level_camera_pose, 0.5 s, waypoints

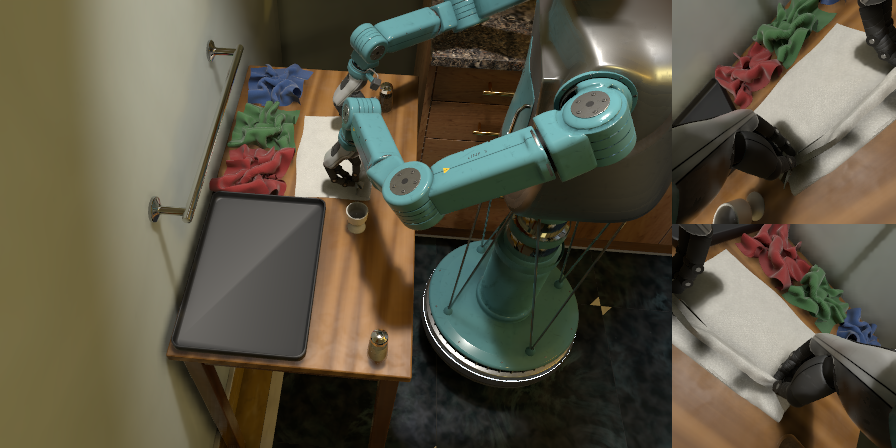R 60 1066 1118, 42 91 -4, -90 42 9, 0, tips 15 43 122, 20 55 124, 4 53 123. L 41 1069 920, 42 91 -4, 90 -42 -9, 0, tips 16 -43 123, 22 -56 126, 4 -51 123. Base. Camera 1107, 0 81 59, 100 0 0
R515767529542591496410542509000t500500500i500500500m500500500 L510767480542591496590458491000t500500500i500500500m500500500 B500500500

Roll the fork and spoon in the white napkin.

Rt502514494i499490496m500498499 Lt501485494i498515494m500501499
